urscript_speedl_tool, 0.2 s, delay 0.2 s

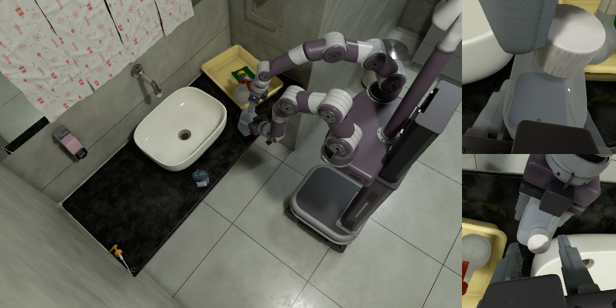R 31 1215 945, -21 98 -1, -38 -9 -92, 46. L 5 1338 947, -56 47 68, 81 16 56, 60. Camera 1442, -5 87 49, 100 6 0

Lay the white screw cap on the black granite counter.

speedl(in_tool([0.005, -0.005, -0.005, -0.26, -0.27, 1.54]), a=5) # right
rq_move(131) # right
speedl(in_tool([0.002, -0.002, -0.002, -0.08, -0.08, -0.11]), a=5) # left
rq_move(115) # left
